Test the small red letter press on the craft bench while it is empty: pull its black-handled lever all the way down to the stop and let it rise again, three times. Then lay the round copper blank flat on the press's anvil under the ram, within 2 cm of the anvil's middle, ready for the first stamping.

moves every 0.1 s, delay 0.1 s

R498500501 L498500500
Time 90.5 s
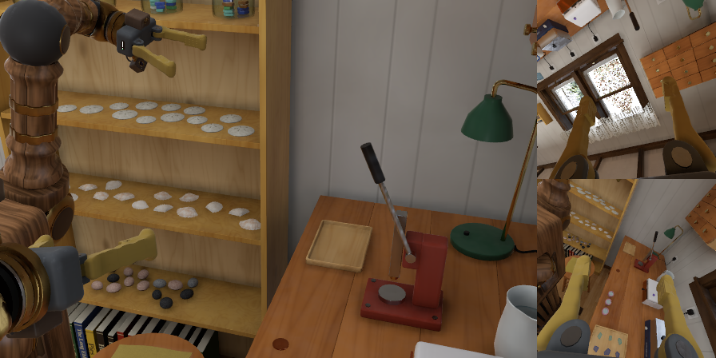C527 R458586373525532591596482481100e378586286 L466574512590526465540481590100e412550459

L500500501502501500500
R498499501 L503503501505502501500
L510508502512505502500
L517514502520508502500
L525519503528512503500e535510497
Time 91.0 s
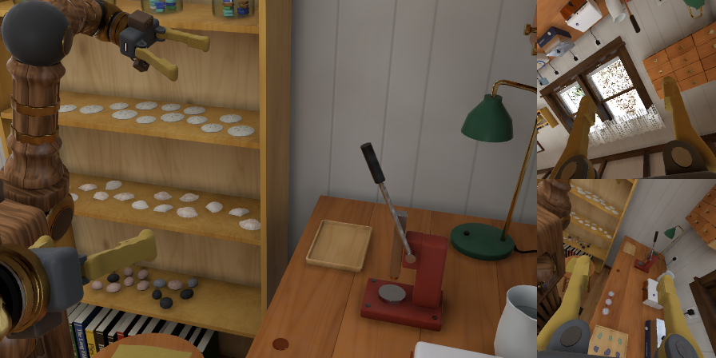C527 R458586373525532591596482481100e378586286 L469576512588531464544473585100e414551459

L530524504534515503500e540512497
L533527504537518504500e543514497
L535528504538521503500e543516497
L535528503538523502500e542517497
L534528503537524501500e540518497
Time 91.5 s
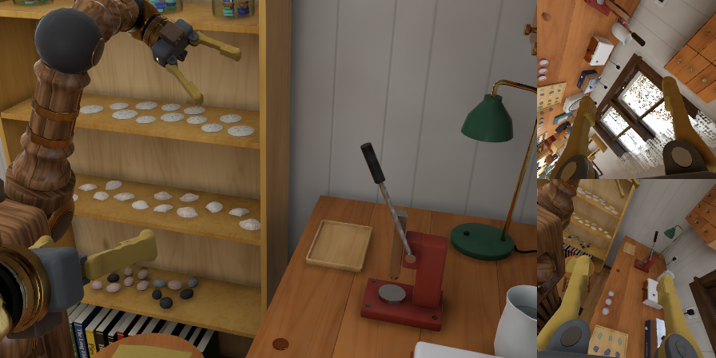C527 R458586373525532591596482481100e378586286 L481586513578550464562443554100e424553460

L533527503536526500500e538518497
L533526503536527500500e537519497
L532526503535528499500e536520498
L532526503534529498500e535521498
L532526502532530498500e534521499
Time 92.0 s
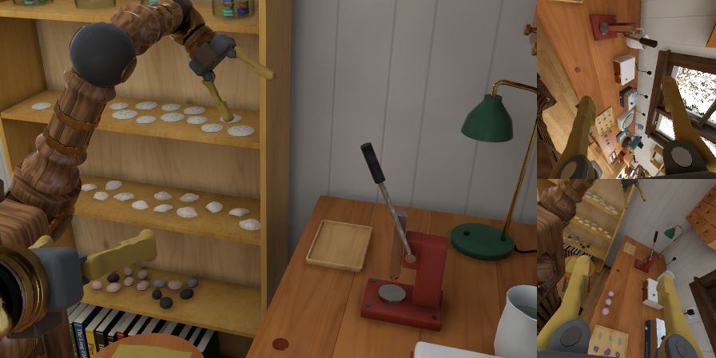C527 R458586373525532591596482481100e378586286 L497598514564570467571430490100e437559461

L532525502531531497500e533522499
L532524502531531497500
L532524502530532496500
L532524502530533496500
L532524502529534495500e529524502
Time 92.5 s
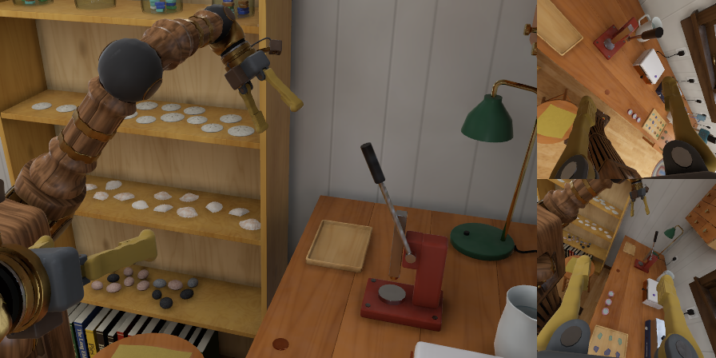C527 R458586373525532591596482481100e378586286 L510608514554580473551444434100e446565462

L533523502528534495500e529525502
L533523500527535495500e529526502
L533522500527535494500e527526503
L532522500527535494500e526526504
L531521500525534494500e524526504
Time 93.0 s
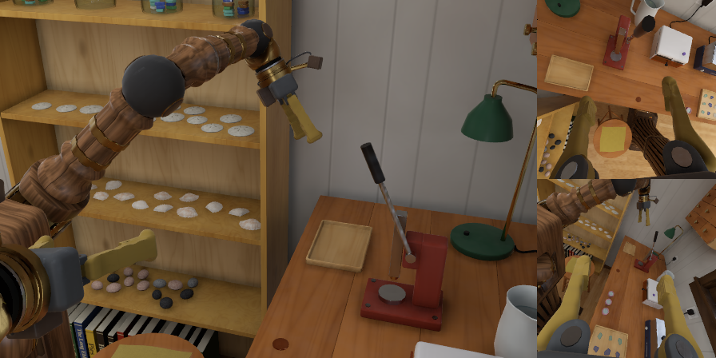C527 R458586373525532591596482481100e378586286 L524618514548585480507474404100e453572463

L528519500523531494500e523525505
L523515500518525495500e520522505
L516511500513518496500e517519504
L509506500508511497500
L503503500504506498500
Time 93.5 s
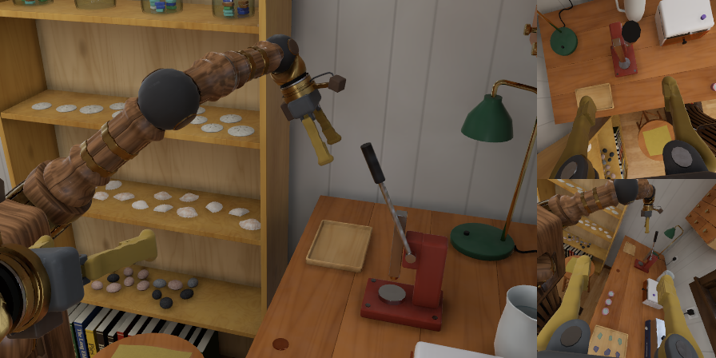C527 R458586373525532591596482481100e378586286 L534624514547587485474497403100e457576464

hold
hold
hold
hold
hold
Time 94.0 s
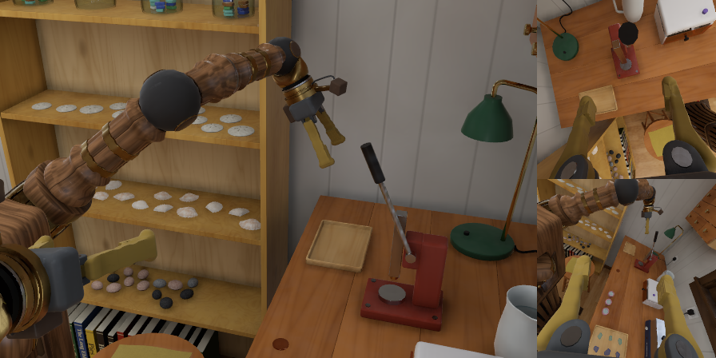C527 R458586373525532591596482481100e378586286 L534624514548586485471500404100e458576464

hold
L496498501
hold
hold
hold
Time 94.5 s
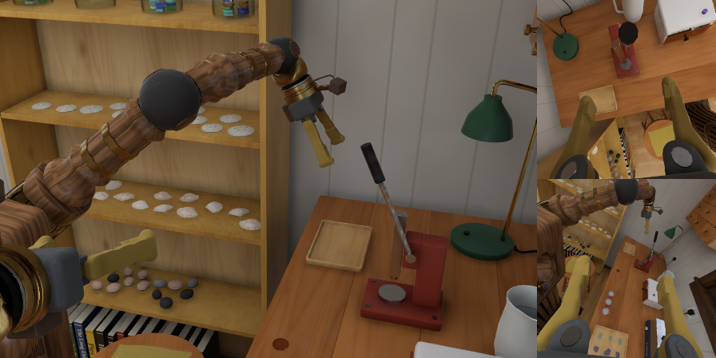C527 R458586373525532591596482481100e378586286 L534624514548586485471500404100e458576464

hold
L501500499500500500496
L505500496500500500484
L512502492
L520503487501499500482
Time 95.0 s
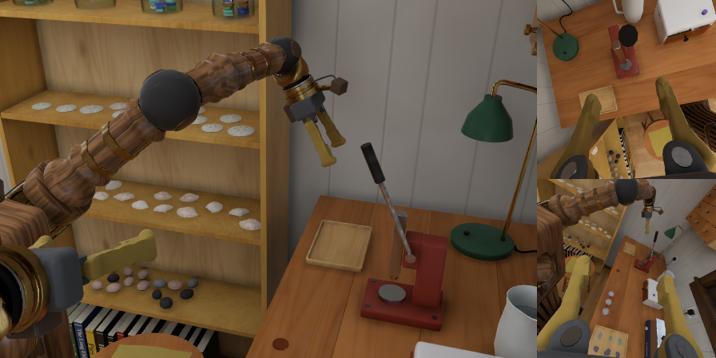C527 R458586373525532591596482481100e378586286 L535624513548586485471500404084e458576464

R498499500 L528504483
L533504480501499500480e522530504
L532504479500499500500
L528504481500499500494
L521503485
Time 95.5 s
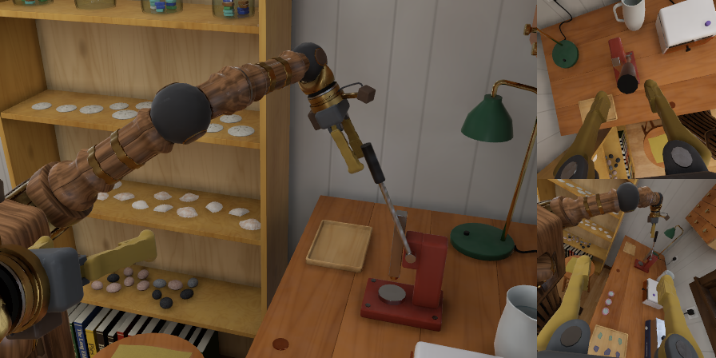C527 R458586373525532591596482481100e378586286 L547626506548587486472500404051e462581463

L514502490
hold
hold
hold
L497499500500500499460
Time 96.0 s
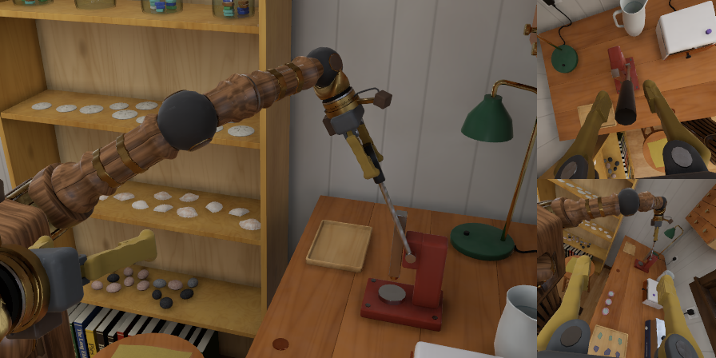C527 R458586373525532591596482481100e378586286 L553626503548587486472500404050e464585464

L497499500500500500460
L497499500500500500460
L497500500500500500470
hold
hold
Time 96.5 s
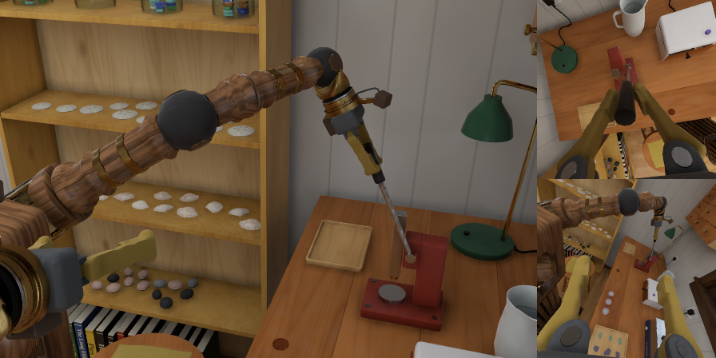C527 R458586373525532591596482481100e378586286 L553626503548587486472500404021e464585464

hold
hold
hold
hold
L498500501
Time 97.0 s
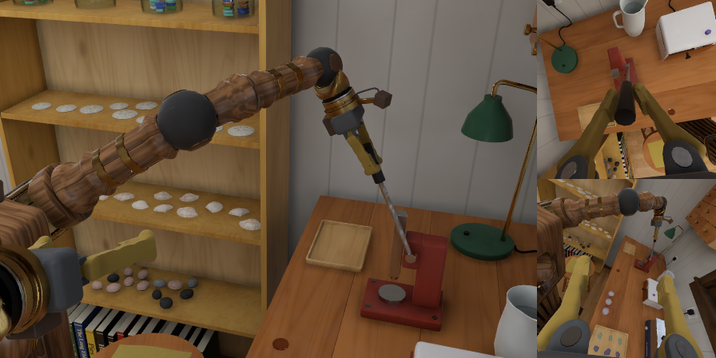C527 R458586373525532591596482481100e378586286 L553626503548587486472500404021e464585464

hold
hold
hold
L492503503
L485508505
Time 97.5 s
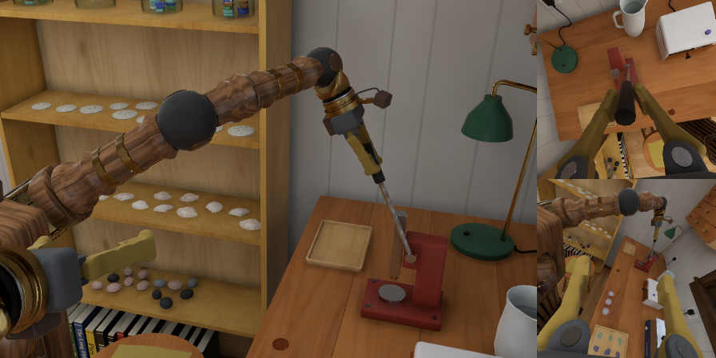C527 R458586373525532591596482481100e378586286 L553626503548587486472500404021e464585464

L473516509e504507491
L463525512
L456536514
L452546515500500502500
L454554514e507512490
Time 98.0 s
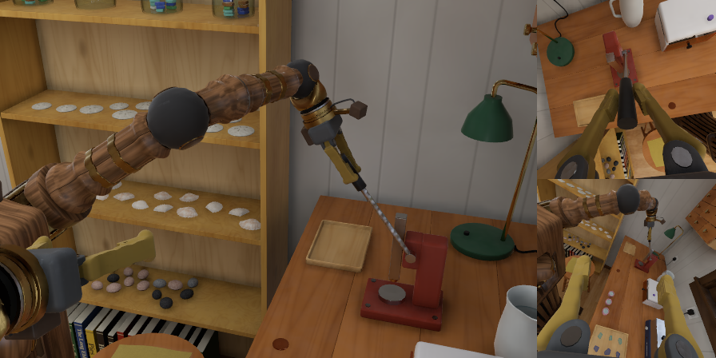C527 R458585373525532591596482481100e378587286 L539636507549586486472500404021e461581458

L458560513e511517493
L465565511501500502500e515523497
L471569509501499502500e518527501
L479572506e521532504
L486573504500500502500e523537506
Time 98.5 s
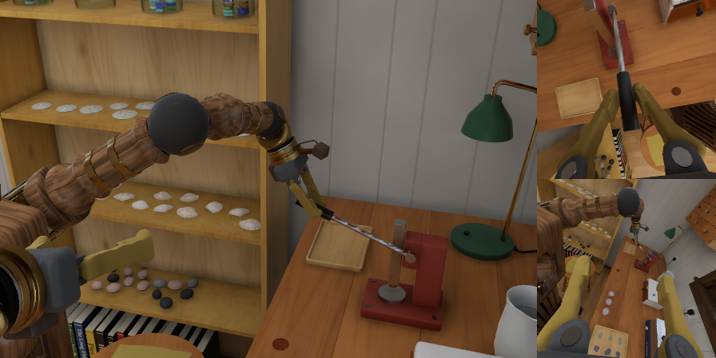C527 R458585373525532591596482481100e378587286 L525661511547587487473500404021e464585457

L495573502500500502500e524542508
L501571500e524546508
L507564498
L510554497501500501500
L510541497
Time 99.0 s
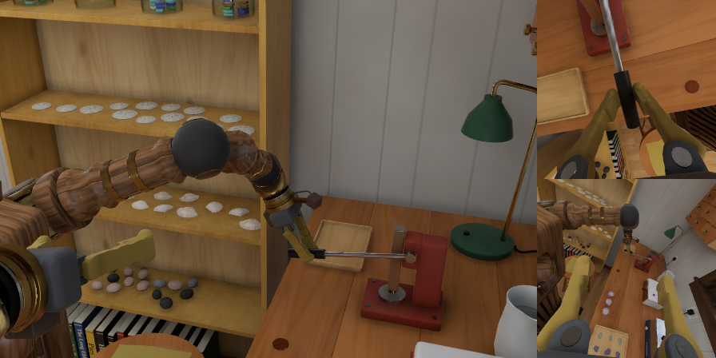C527 R458585373525532591596482481100e378587286 L524685511546588486472500404021e470595461

L509529498
L506517498
hold
hold
hold
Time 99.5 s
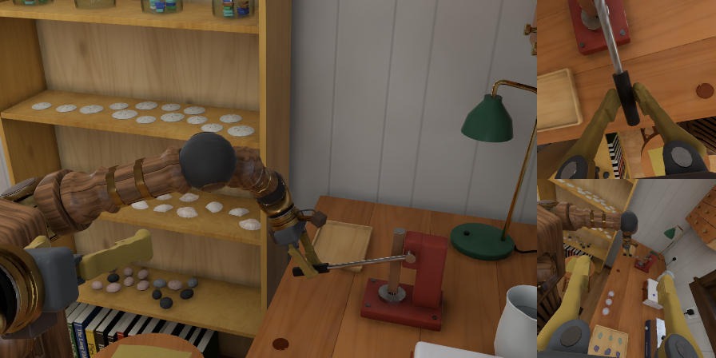C527 R458585373525532591596481481100e378587286 L527693511546588487472501404021e472602462

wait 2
L500499500
L496488501e501503494
L493470502e496491491
L490450503499499499500e492481490
L492435502e488474489
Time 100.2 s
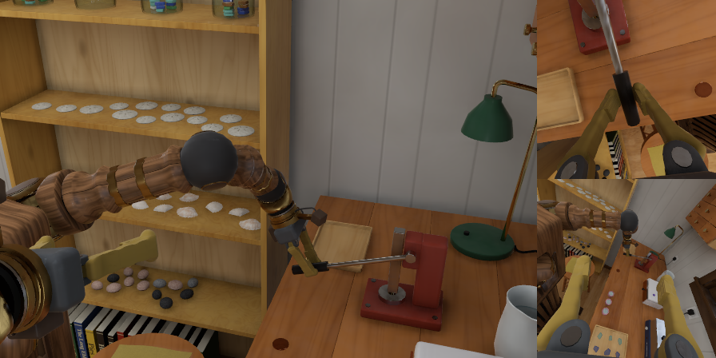C527 R459586373525532591596482481100e378586286 L525689511544589488472501404021e471597460

L497429501e486473489
L505426499499500498500e486476489
L512425496e487481491
L520426494e491488493
L527430492e495494497
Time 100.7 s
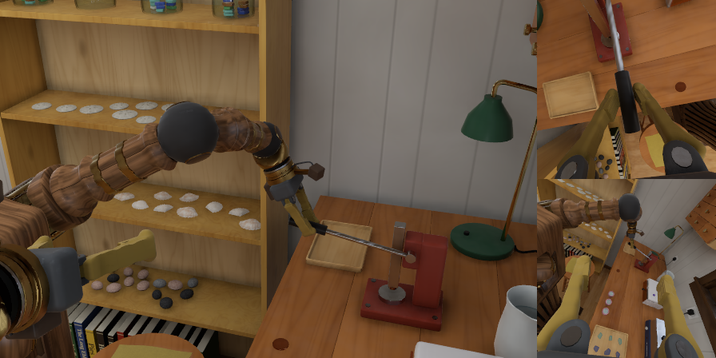C527 R458586373525532591596482481100e378587286 L526661511546588487472500404021e463584457

L534433490500500498500e501500502
L540438489e505506508
L544445488e511512515
L545452488500500498500e514517521
L540462489
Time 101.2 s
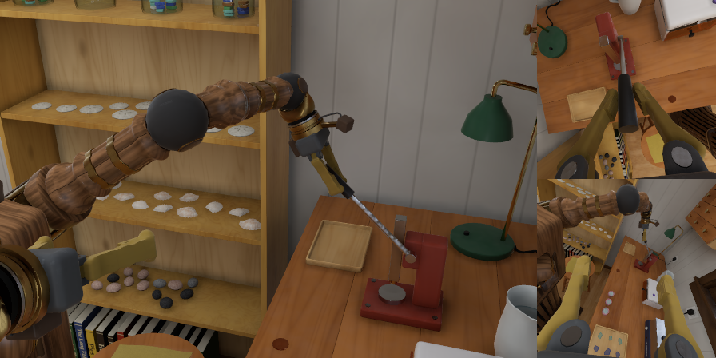C527 R458586373525532591596482481100e378587286 L541636506546588486472500404021e462582459

L533472491
L521481495
L511487498
L498494501
L488500505
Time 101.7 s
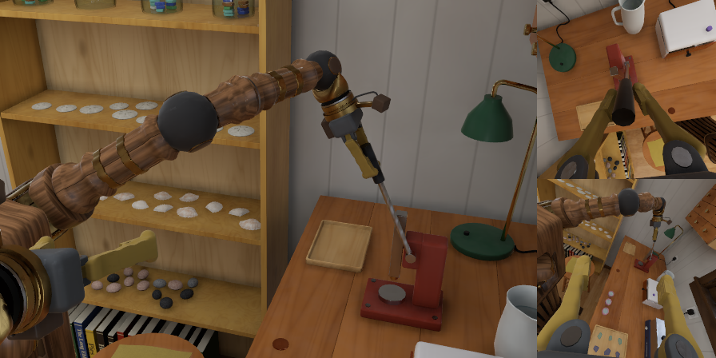C527 R458586373525532591596482481100e378587286 L552628503547587486472500404021e464585464

L475509509
L462520512e501502487
L453532515e501504484
L450541515500499501500e503506486
L452550515e506510490
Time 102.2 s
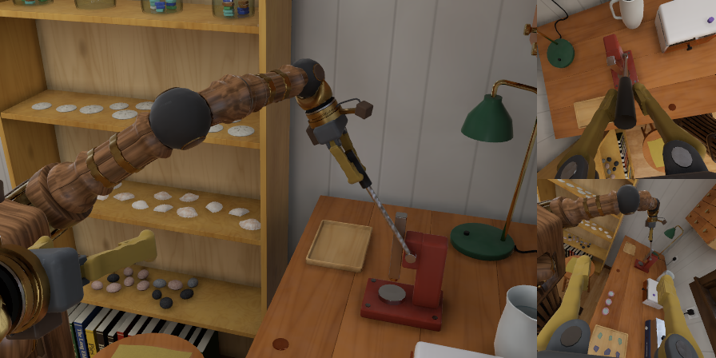C527 R458586373524532591596482481100e378586286 L542635506549586486472500404021e461581458

L456557513e510515495
L463563511500500502500e514521499
L469567509501500503500e517526502
L478570507e521532505
L486572504e523536507
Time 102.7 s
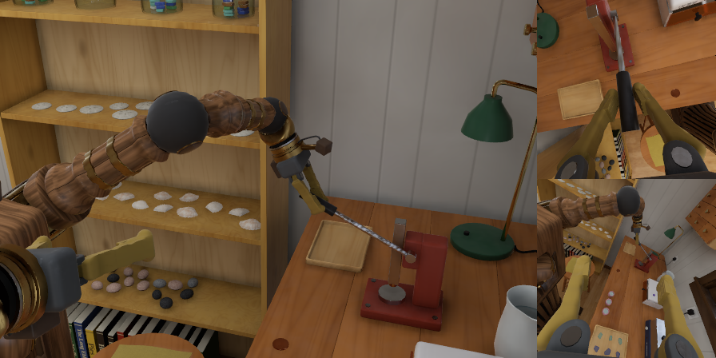C527 R458585373525532591596482481100e378587286 L526658511548587487472500404021e463585457

L494572502e525542508
L501571500500500502500e524545508
L507563498e522546507
L511554497e519544505
L511540497
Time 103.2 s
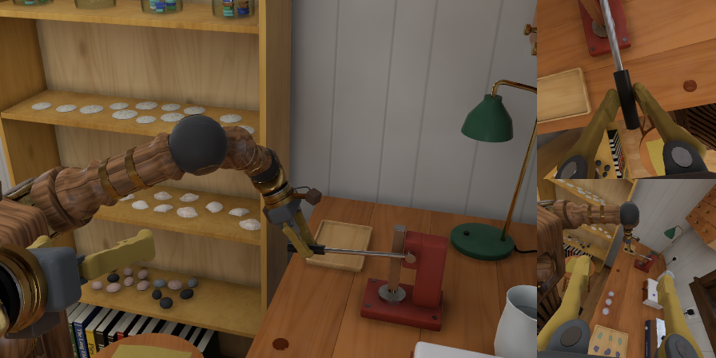C527 R458586373525532591596482481100e378587286 L524685511545588487472500404021e471598461

L510529497
L507517498
hold
hold
hold
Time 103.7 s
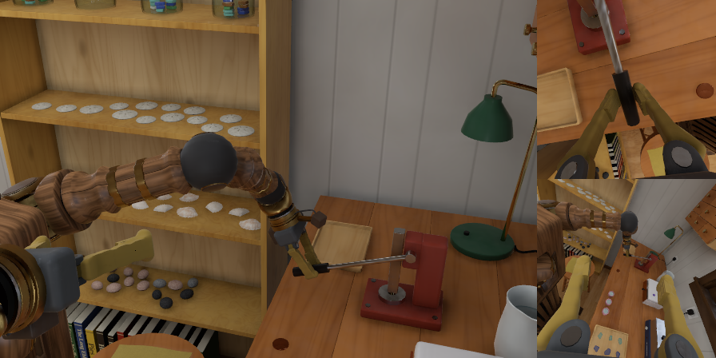C527 R458585373525532591596481481100e378586286 L527693511546588487472500404021e473602463

L500497500
L497487501
L493468502
L490449503e491480490
L493434502499500498500e487474487
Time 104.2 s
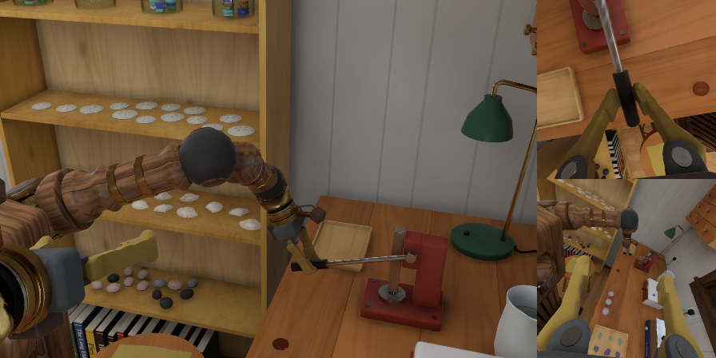C527 R458586373524532591596482481100e378586286 L525689511545589487472500404021e472599462

L498428501e486475486
L505425498e486477487
L513425496500500498500e487481489
L521427494500500498500e491487492
L527429492e495493496
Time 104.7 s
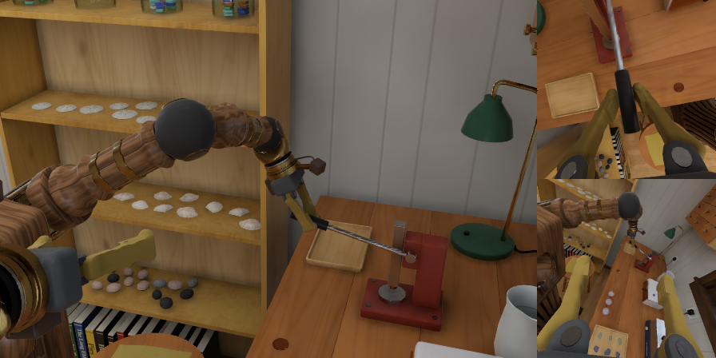C527 R458586373525532591596482481100e378587286 L526658511546588487472500404021e463584457

L535432490500500498500e500500501
L540437489e505506507
L544444488500500498500e510512514
L545451488e514517520
L540461489500499498500
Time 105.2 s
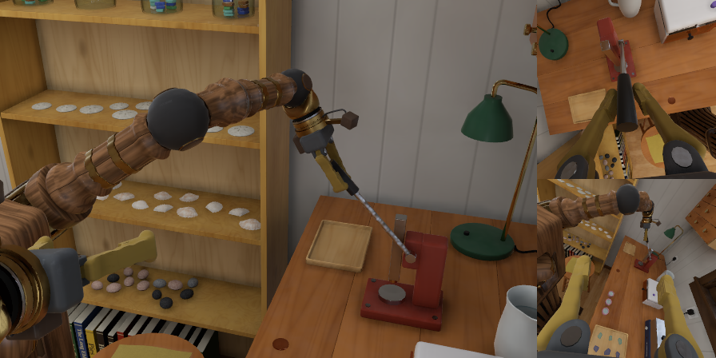C527 R458586373525532591596482481100e378587286 L541636506546587486472500404021e461582458

L533470491
L521479495
L510486498
L498493502
L490498504
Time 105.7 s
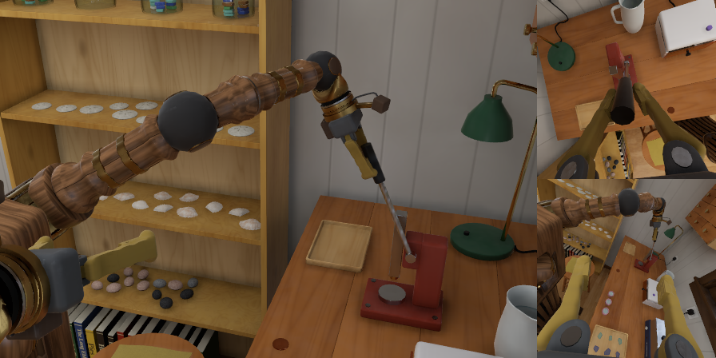C527 R458586373525532591596482481100e378586286 L552629503546588486472499404021e464585464

L477506508
L463518512e500502487
L452530515e500503485
L450540516e502506486
L452549515501500502500e505509491
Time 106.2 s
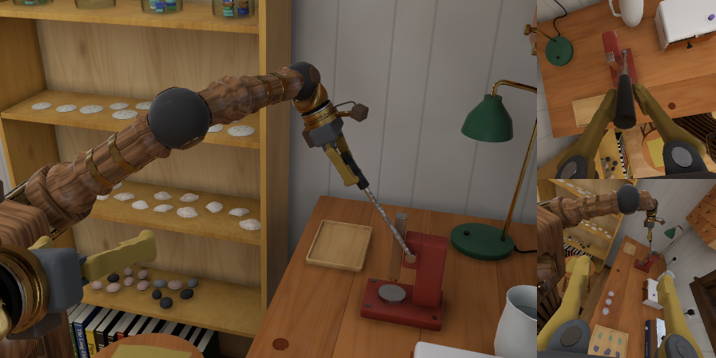C527 R458586373524532591596482481100e378586286 L540637507549586486472500404021e461581458

L456556513e509514495
L463562511e514520499
L470566509e517525502
L478570506500500502500e521531505
L486572504e523537507
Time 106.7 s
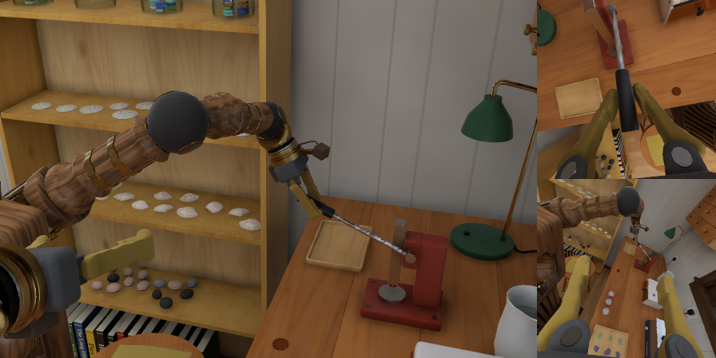C527 R458585373525532591596481481100e378586286 L525661511547587487472500404020e463584458

L495572502500500502500e525542508
L502570499e525546508
L508563498e522545507
L512554497500500501500e519544505
L512540497
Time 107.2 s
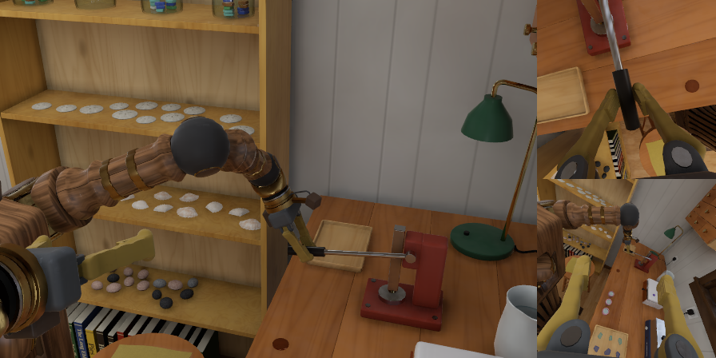C527 R458585373525532591596482481100e378586286 L524685511546588487472500404020e470595461

L511528497
L508516498
hold
hold
hold
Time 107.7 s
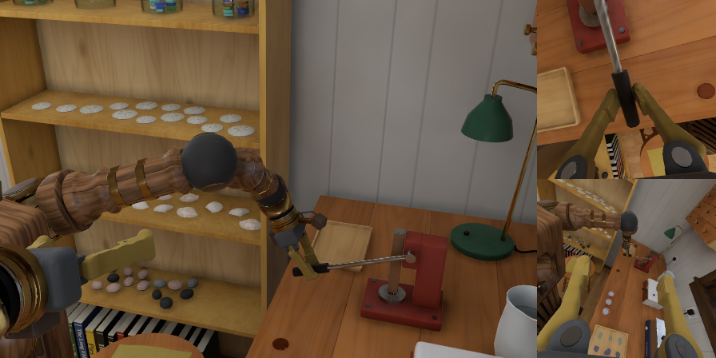C527 R458585373525532591596482481100e378587286 L527695511545588487472500404019e473602463

hold
hold
hold
L503501499
L504504499
L504505499
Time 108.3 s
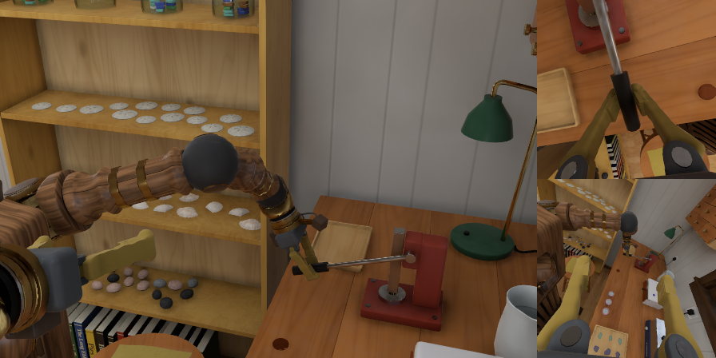C527 R458585373525532591596482481100e378587286 L527695511545588487472500404014e473603463

hold
hold
hold
L500493500
L496483501
L491464503e495487491
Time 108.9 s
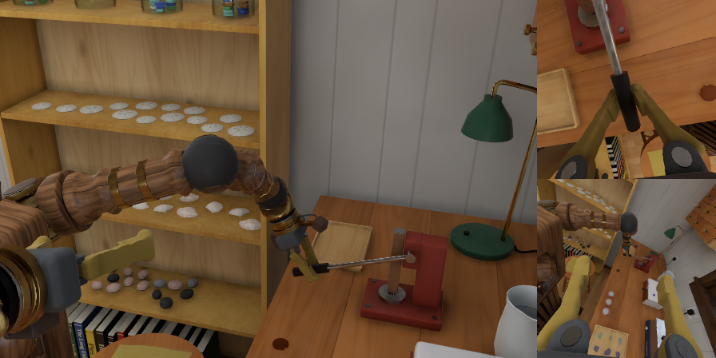C527 R458586373525532591596482481100e378587286 L527696511545588487472500404014e473602463

L489446503e491478489
L491434503500500498500e487472487
L495427501e485471486
L502424499e485475487
L508423497e486480488
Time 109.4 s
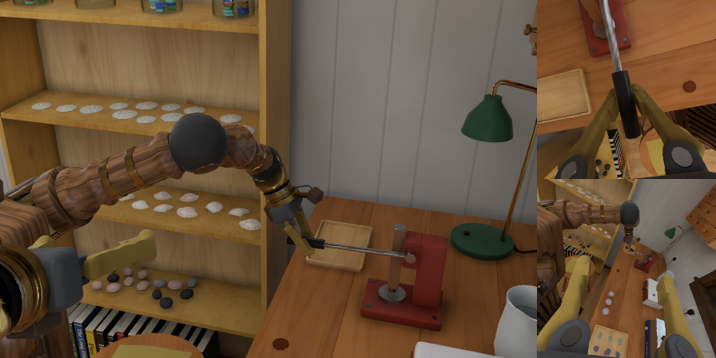C527 R458586373525532591596482481100e378586286 L524677511546588487472500404014e468591460

L516424495499500498500e490486492
L523426494e494492496
L530428492e499498501
L536432490
L541443488
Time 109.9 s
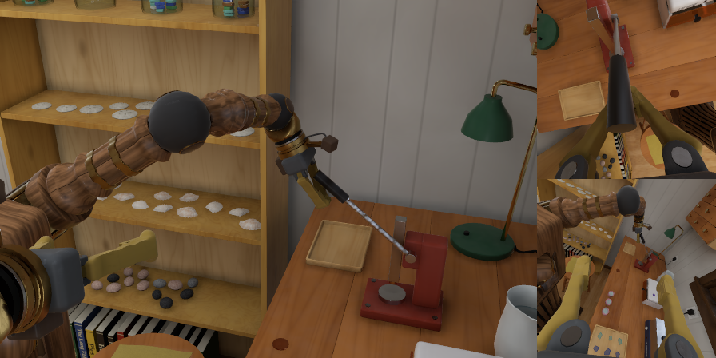C527 R458585373525532591596482481100e378586286 L533645509547587486472500404000e461581457

L531463490
hold
hold
L499497500
L499499500500500499500
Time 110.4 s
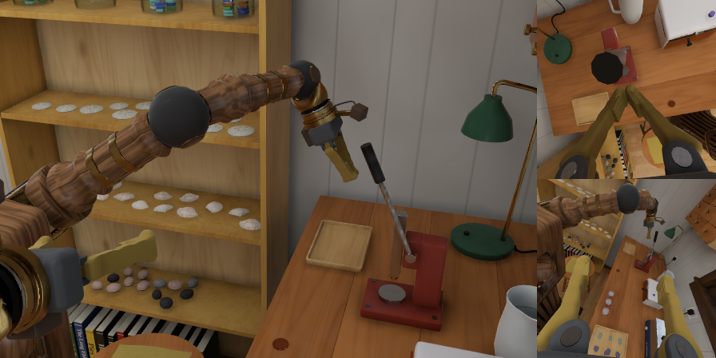C527 R458586373525532591596482481100e378586286 L543633506547587486472500404000e462581460

hold
hold
R497500501 L494502500499499500500
L490505499498497500500
L485512497496493499500
